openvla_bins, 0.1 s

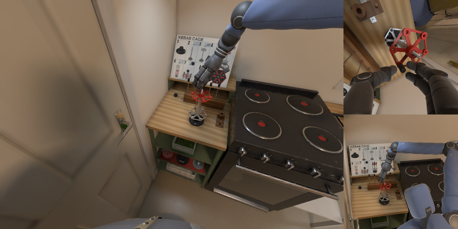R 161 -165 746, -40 70 59, -66 23 -71, 21, tips 0 -21 176, 15 23 178, -15 23 178. Base. Camera 655, 0 -70 -71

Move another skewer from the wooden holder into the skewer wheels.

128 124 124 128 128 128 36 128 128 128 128 128 128 128 127 127 128 128 128
